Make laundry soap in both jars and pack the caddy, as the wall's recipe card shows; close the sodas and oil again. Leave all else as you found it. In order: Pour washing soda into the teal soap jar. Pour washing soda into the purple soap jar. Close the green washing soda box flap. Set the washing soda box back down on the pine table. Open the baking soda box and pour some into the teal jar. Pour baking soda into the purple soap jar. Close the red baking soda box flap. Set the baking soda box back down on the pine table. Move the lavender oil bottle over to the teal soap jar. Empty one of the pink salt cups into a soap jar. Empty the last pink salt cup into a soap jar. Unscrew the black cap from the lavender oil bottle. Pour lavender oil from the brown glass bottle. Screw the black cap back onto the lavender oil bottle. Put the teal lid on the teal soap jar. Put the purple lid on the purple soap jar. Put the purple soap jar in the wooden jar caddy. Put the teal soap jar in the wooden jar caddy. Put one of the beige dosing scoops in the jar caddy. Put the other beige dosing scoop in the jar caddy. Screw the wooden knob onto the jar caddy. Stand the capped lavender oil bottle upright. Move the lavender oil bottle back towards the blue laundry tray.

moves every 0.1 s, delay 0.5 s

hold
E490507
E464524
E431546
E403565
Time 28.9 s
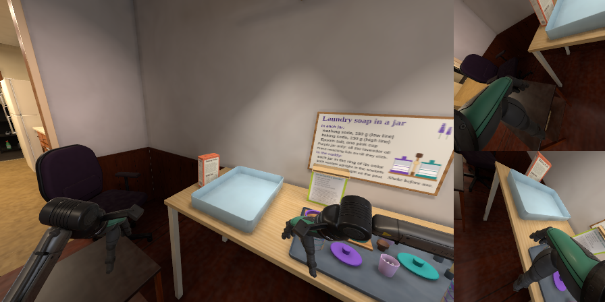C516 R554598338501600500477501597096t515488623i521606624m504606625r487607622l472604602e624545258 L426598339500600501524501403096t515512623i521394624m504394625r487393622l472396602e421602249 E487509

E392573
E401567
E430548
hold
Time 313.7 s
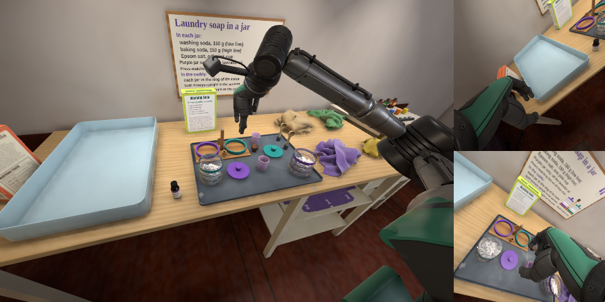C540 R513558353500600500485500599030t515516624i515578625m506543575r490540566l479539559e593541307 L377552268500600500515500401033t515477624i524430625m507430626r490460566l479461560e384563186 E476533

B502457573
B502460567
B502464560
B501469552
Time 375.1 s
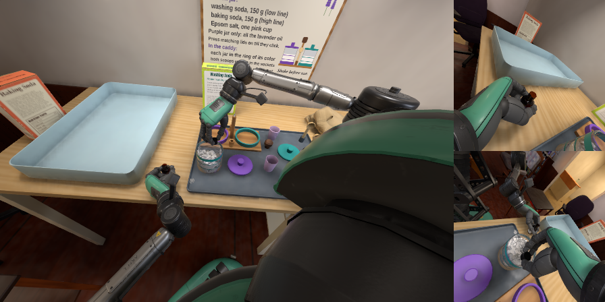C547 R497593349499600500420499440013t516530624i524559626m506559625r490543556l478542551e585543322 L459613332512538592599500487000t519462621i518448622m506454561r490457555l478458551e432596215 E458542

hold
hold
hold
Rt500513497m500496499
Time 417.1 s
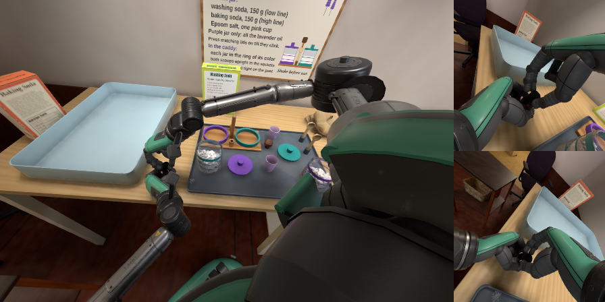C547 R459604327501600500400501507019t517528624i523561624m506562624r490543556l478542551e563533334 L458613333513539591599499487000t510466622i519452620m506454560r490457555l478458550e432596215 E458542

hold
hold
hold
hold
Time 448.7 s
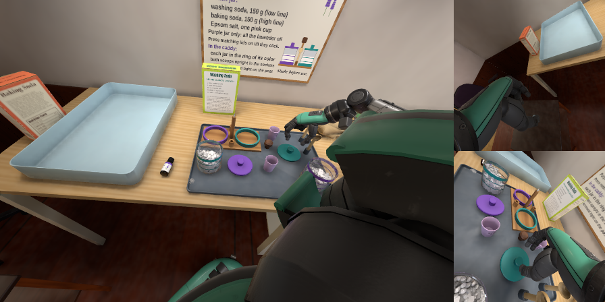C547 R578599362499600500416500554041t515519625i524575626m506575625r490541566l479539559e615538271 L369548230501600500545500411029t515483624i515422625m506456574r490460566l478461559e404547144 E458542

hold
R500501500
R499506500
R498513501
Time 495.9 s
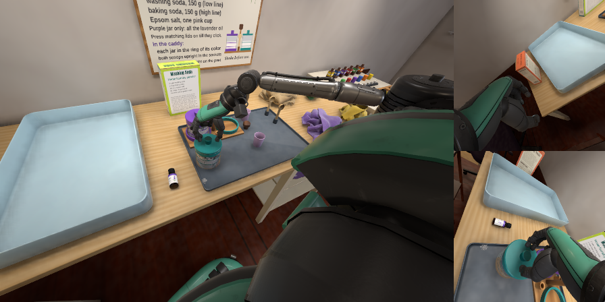C547 R493593349501600500400501507042t515518624i524575625m506575625r490540566l479539559e593533317 L369547230501600500545500411029t515483624i515422625m506456574r490460566l478461559e404547144 E458542

hold
Rt500504500i500496500m500496500
Rt500504500i500496500m500496500
Ri500496500m500496500
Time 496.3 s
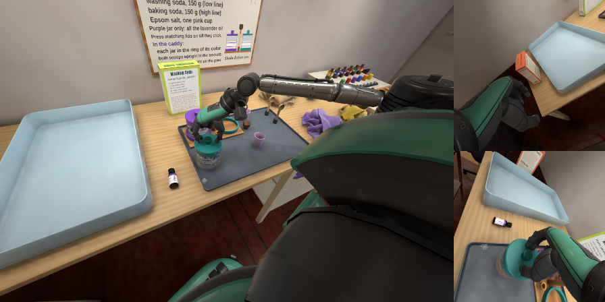C547 R493593349500600500400500507042t515518624i524575625m506575625r490540566l479539559e593533317 L369547230501600500545500411029t515483624i515422625m506456574r490460566l478461559e404547144 E458542

Rt500503500i500496500m500496500
Rt500503500i500496500m500496500
Rt500504500i500496500m500496500
Ri500496500m500496500
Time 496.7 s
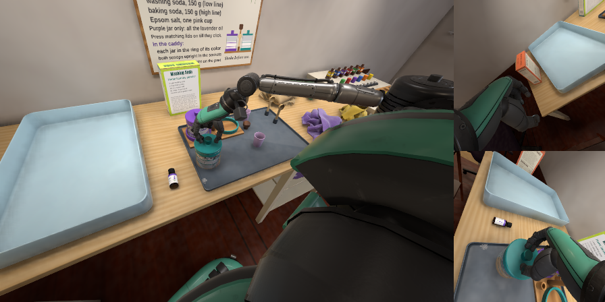C547 R493593349501600500400500507032t515522624i524570625m506570625r490540566l479539559e593533317 L369547230501600500545500411029t515483624i515422625m506456574r490460566l478461559e404547144 E458542

Rt500504500i500495500m500496500
Rt500504500i499500500m500501500
Rt499500500i499499500m500499500
Rt501512497i499493498m500494498r500500498l500501499
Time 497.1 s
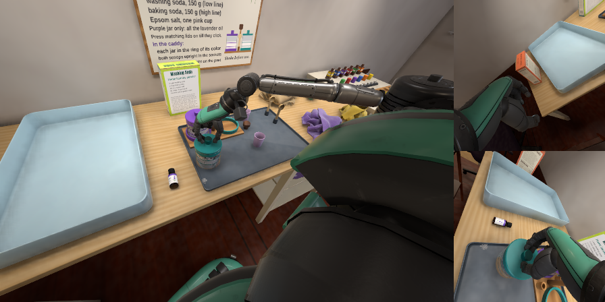C547 R493593349500600500400500507024t515526624i524565625m506565625r490540566l479539559e593533317 L369547230501600500545500411029t515483624i515422625m506456574r490460566l478461559e404547144 E458542

Rt502524492i498486496m499487495r500500497l501501498
Rt503530488i497483494m499485493l501501497
Ri497484494r500500497
Rt503530487i497483493m500485493r500500497l501500498
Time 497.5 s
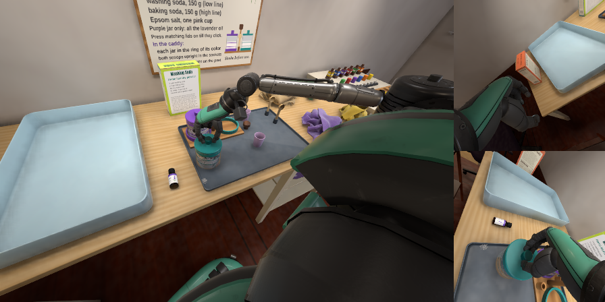C547 R493593349501600500400500507020t515529624i524564626m506564625r490540566l479539559e593533317 L369548230501600500545500411029t515483624i515422625m506456574r490460566l478461559e404547144 E458542

Rl500500498
Rr500500497l500500498
hold
Ri498483494r500501497l500501498
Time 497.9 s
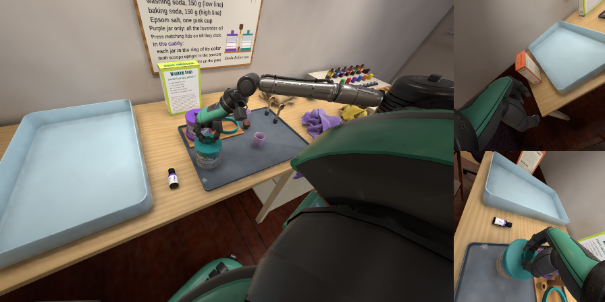C547 R493593349501600500400500507016t515531624i523562625m506562625r490540563l479540556e593533317 L369548230501600500545500411029t515483624i515422625m506456574r490460566l478461559e404547144 E458542

R500495500
R501489500
R500478500r500501498l500501498
R500466499
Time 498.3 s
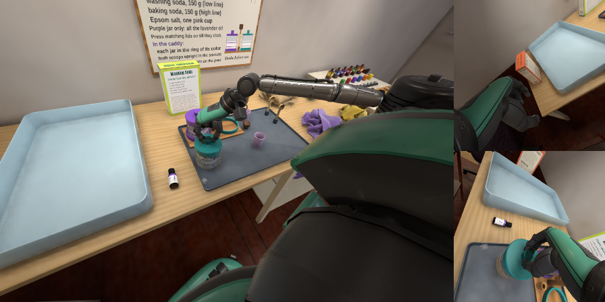C547 R493593349500600500400500507016t515531624i523562625m506562625r490540560l479540554e593533317 L369548230501600500545500411029t515483624i515422625m506456574r490460566l478461559e404547144 E458542

R500456499
R500452499r500502499
R499458500
R499469500
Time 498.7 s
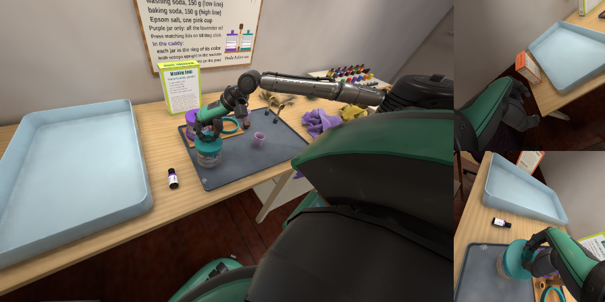C547 R493589349501600500400501507015t515531624i524562626m507562625r490541557l478541552e593533316 L369547230501600500545500411029t515483624i515422625m506456574r490460566l478461559e404546144 E458542

R500483500
R501493500
hold
hold
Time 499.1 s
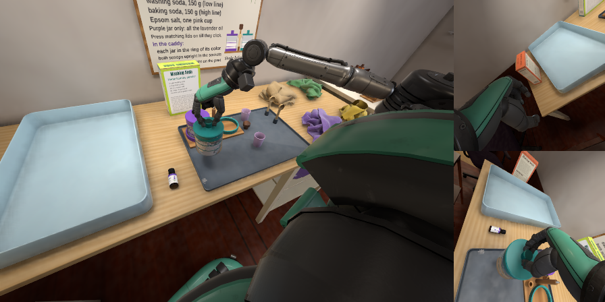C547 R493571349500600500400500507015t515531624i524562626m507562625r490543556l478542551e593531316 L369547230501600500545500411029t515483624i515422625m506456574r490460566l478461559e404546144 E458542

hold
hold
R500498499 B503496492
Rt504530487 B508489477
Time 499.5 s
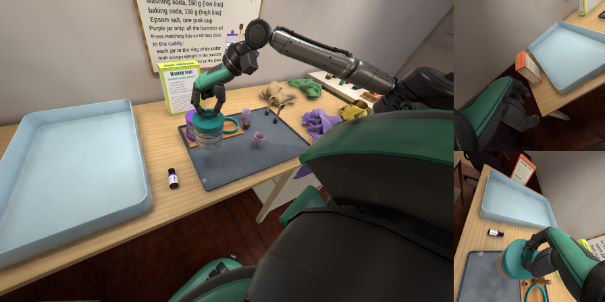C547 R493567349500600500400500507015t515531624i524562626m507562625r490543556l478542551e593531317 L369547230501600500545500411029t515483624i515422625m506456574r490460566l478461559e404546144 E458542

B513480459
B517473447
B519470441
B518471442
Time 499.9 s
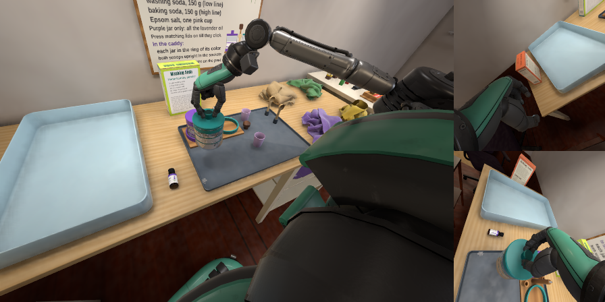C547 R493567349501600500400501507015t515531624i525562626m507562625r490543556l478542551e593531317 L369548230501600500545500411029t515483624i515422625m506456574r490460566l478461559e404547145 E458542

B515476451
B510484466
R499496495 B505493485
hold
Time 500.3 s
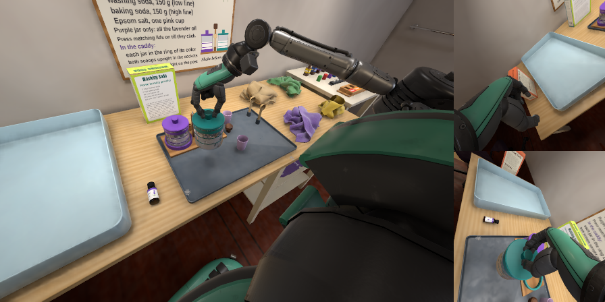C548 R493567349501600500400501507015t515531624i525562626m507562625r490543556l478542551e593531316 L369548230501600500545500411029t515483624i515422625m506456574r490460566l478461559e404547144 E458542

hold
hold
hold
hold
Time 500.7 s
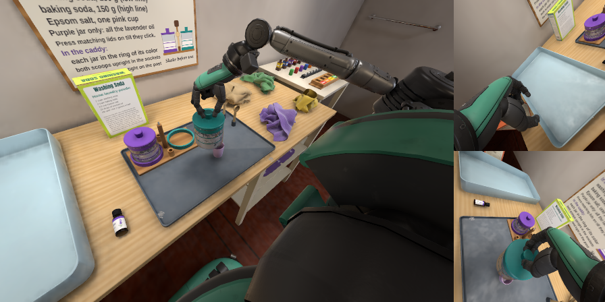C548 R493567348500600500400500507015t515531624i525562626m507562625r490543556l478542551e592531316 L369547230501600499545499411029t515483624i515422625m506456574r490460566l478461559e403546143 E458542

hold
hold
hold
hold
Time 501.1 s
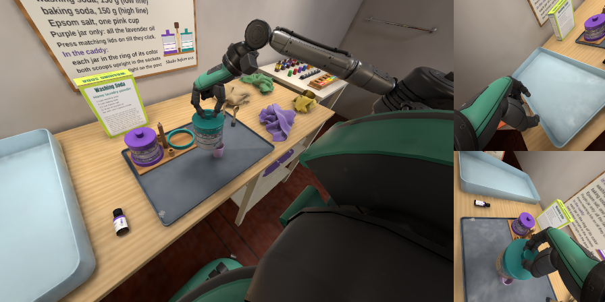C547 R493567349501600500400501507015t515531624i525562626m507562625r490543556l478542551e593531317 L369548230501600500545500411029t515483624i515422625m506456574r490460566l478461559e404547144 E458542

hold
R495501504
R487504509
R476509517t505529488i496482493
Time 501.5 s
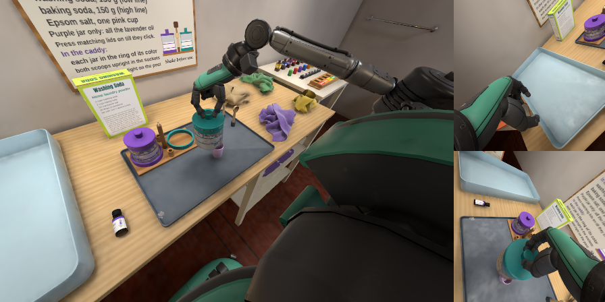C547 R493567349501600500400500507015t515531624i525562626m507562625r490543556l478542551e593531317 L369548230501600500545500411029t515483624i515422625m506456574r490460566l478461559e404547144 E458542

R467512524
R462515528
R461516530500499501500
R461515529
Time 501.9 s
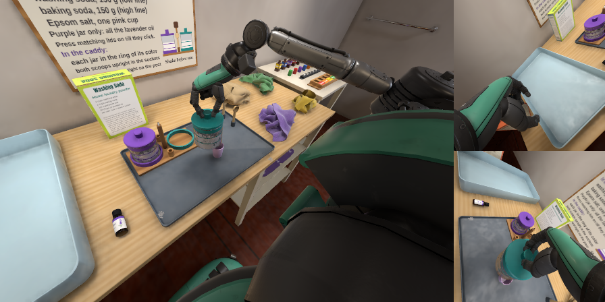C547 R490568351501600500400501507015t515531624i525562626m507562625r490543556l478542551e590532319 L369547230501600500545500411029t515483624i515422625m506456574r490460566l478461559e404547144 E458542

R464513526t502530487m499486494e461507515
R473510519
R484505512
R493501505
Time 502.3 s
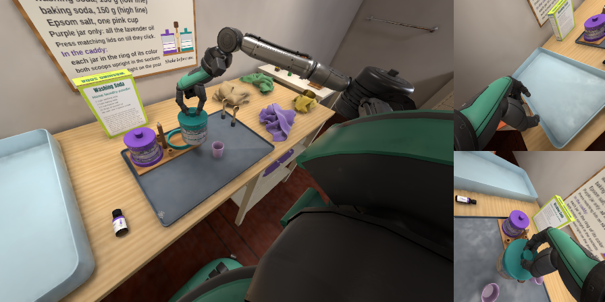C547 R475575362501600499400501506016t518531624i523562626m507561625r490543556l478542551e574537329 L369548230501600500545500411029t515483624i515422625m506456574r490460566l478461559e404546144 E458542

Rt501530487
hold
hold
R500498500
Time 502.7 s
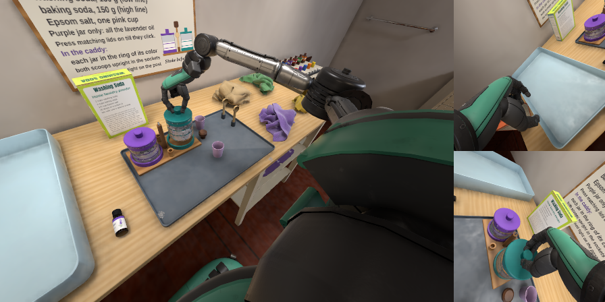C548 R463580371500600499400500506015t518531624i523562626m506561625r490543556l478542551e561539334 L369547230501600500545500411029t515483624i515422625m506456574r490460566l478461559e404546144 E458542

hold
Rt500530487i498482493
hold
hold
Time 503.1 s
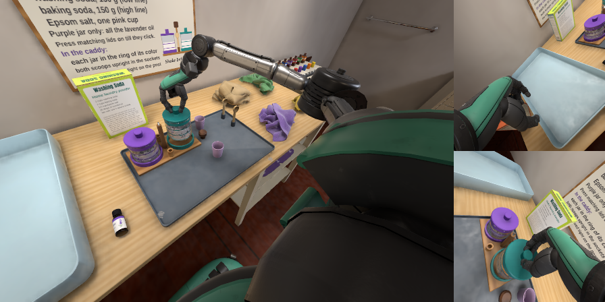C547 R463581372500600500400500506015t517531624i523562626m506561625r490543556l478542551e560539334 L369547230501600500545500411029t515483624i515422625m506456574r490460566l478461559e404546144 E458542

hold
hold
hold
hold
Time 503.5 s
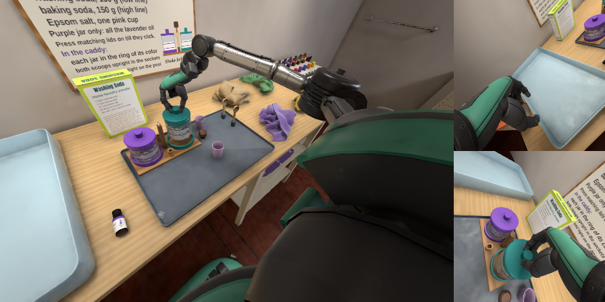C547 R463581372500600500400500506015t516531624i525562626m506561625r490543556l478542551e560539334 L369547230501600500545500411029t515483624i515422625m506456574r490460566l478461559e404546144 E458542

hold
hold
R501502500500500501500
R501507500500500502500
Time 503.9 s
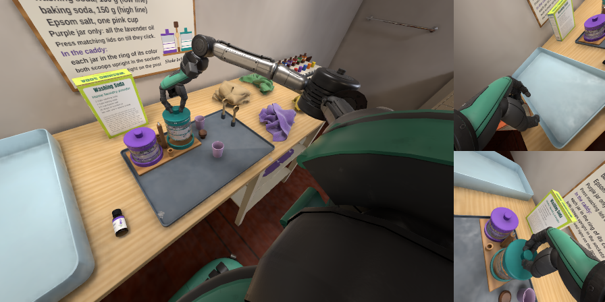C547 R463581372500600500400500506015t515531624i525561625m506562626r490543556l478542551e560539334 L369547230501600500545500411029t515483624i515422625m506456574r490460566l478461559e404546144 E458542

R501511500500500502500t504529488i496484494m499485492
R501511500501500502500
R501511499
R500509499
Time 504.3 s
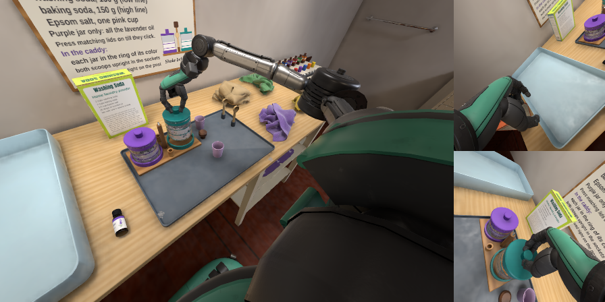C547 R463581372499600500400499506015t515531624i525561625m506562626r490543556l478542551e561540334 L369547230501600500545500411029t515483624i515422625m506456574r490460566l478461559e404546144 E458542

R500509499
R500508500
R500506500
R501504500
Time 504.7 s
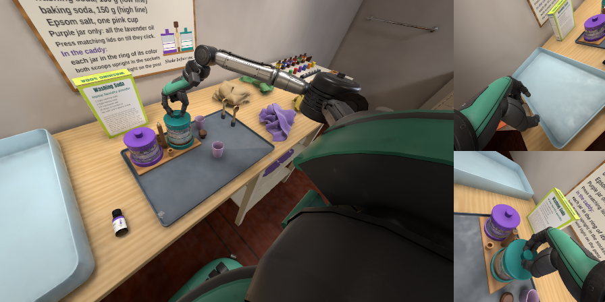C547 R463587372497600501400497506015t516531624i525561626m506561625r490543556l478542551e562542333 L369547230501600500545500411029t515483624i515422625m506456574r490460566l478461559e404546144 E458542

hold
hold
hold
hold
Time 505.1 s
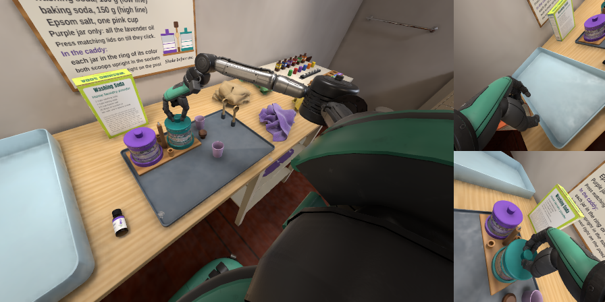C547 R463590372497600501400497506015t516531624i525561626m506561625r490543556l478542551e562543333 L369547230501600500545500411029t515483624i515422625m506456574r490460566l478461559e404546144 E458542

hold
hold
hold
hold
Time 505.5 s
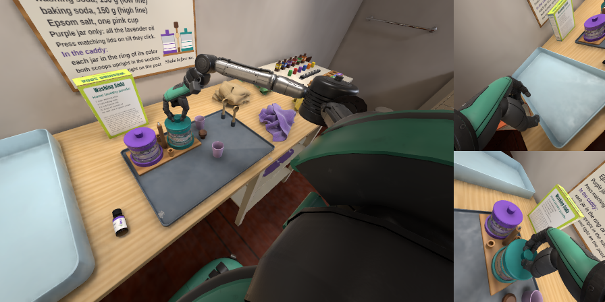C547 R463590372496600501400496506015t516531624i525561626m506561625r490543556l478542551e562543334 L369547230501600500545500411029t515483624i515422625m506456574r490460566l478461559e404547144 E458542

hold
Ri496483493
hold
hold
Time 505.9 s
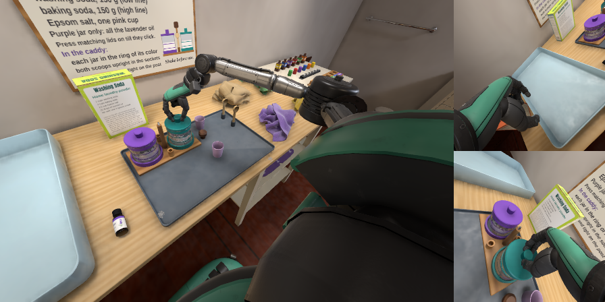C547 R463590372497600501400496506015t516531624i525561626m506561625r490543556l478542551e562543334 L369547230501600500545500411029t515483624i515422625m506456574r490460566l478461559e404547144 E458542

hold
hold
hold
hold
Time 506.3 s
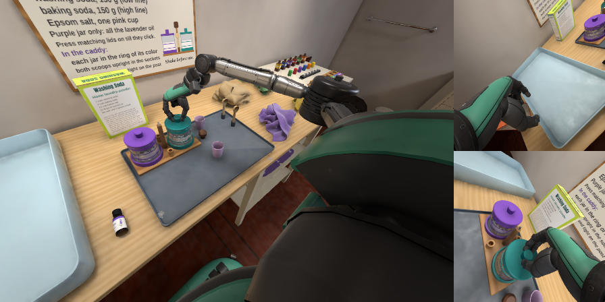C547 R463590372497600501400496506015t516531624i525561625m506561625r490543556l478542551e562543334 L369547230501600500545500411029t515483624i515422625m506456574r490460566l478461559e404547144 E458542

hold
hold
hold
hold
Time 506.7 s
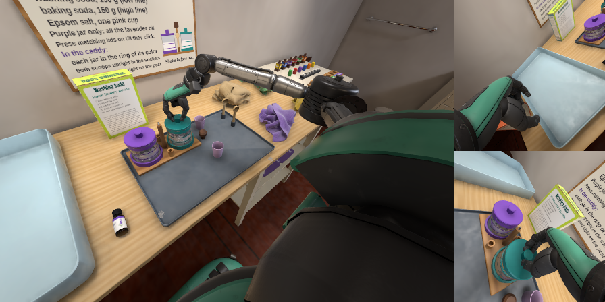C547 R463590372497600501400496506015t516531624i525561625m506561625r490543556l478542551e562543334 L369547230501600500545500411029t515483624i515422625m506456574r490460566l478461559e404546144 E458542

hold
hold
hold
hold
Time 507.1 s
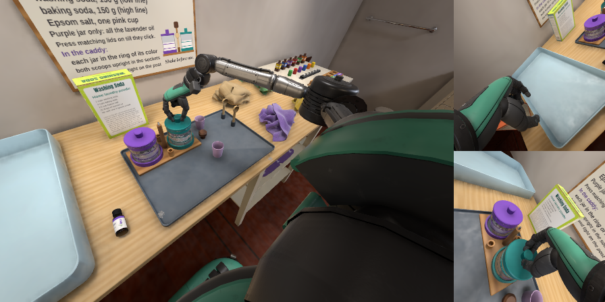C547 R463590372497600501400496506015t516531624i525561625m506561625r490543556l478542551e562543334 L369547230501600500545500411029t515483624i515422625m506456574r490460566l478461559e404546144 E458542

hold
hold
hold
R500499500500500500500
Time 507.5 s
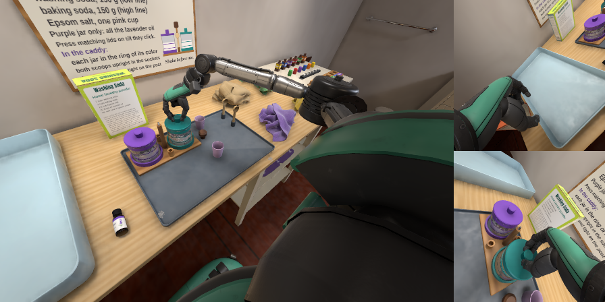C547 R463590372497600501400496506015t516531624i525561625m506561625r490543556l478542551e562543334 L369547230501600500545500411029t515483624i515422625m506456574r490460566l478461559e404546144 E458542

hold
hold
hold
R500498500
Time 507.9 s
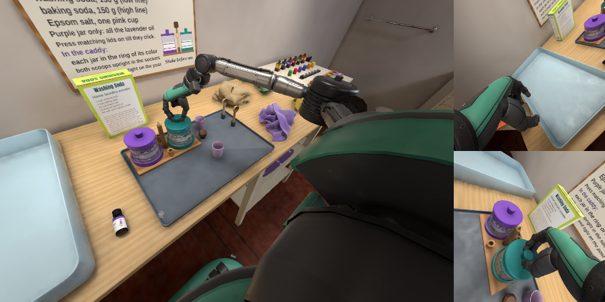C547 R463590372497600501400496506015t516531624i525561625m506561625r490543556l478542551e562543334 L369547230501600500545500411029t515483624i515422625m506456574r490460566l478461559e404546144 E458542

hold
hold
hold
R500500500t502521493i497488496m499489496
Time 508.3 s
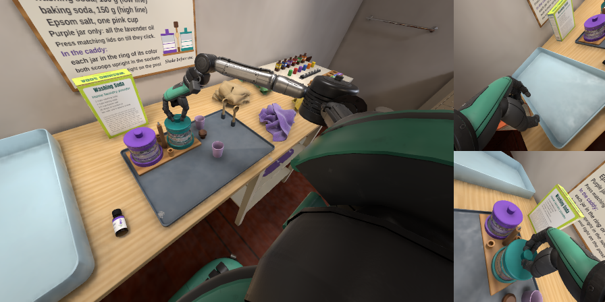C547 R463590372497600501400497506015t516531624i525561625m506561625r490543556l478542551e562543333 L369547230501600500545500411029t515483624i515422625m506456574r490460566l478461559e404546144 E458542

Rt501506499i499496499m500497499
Rt500499500i500501500m500501500
Rt500499500i500501500
Rt500499500i500502500m500502500
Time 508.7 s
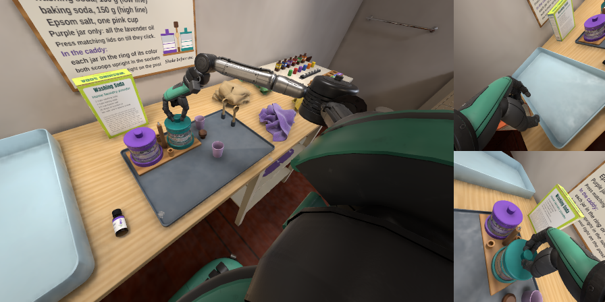C547 R463590372497600501400497506015t516531624i525561625m506561625r490543556l478542551e562543333 L369547230501600500545500411029t515483624i515422625m506456574r490460566l478461559e404546144 E458542

Rt500498500i500502500m500502500
Rt500495499i500506499m500506499r500499502l500499501
Rt500491500i499509500m500509500r500498504l500499503
Rt499493500r500496505l501498506
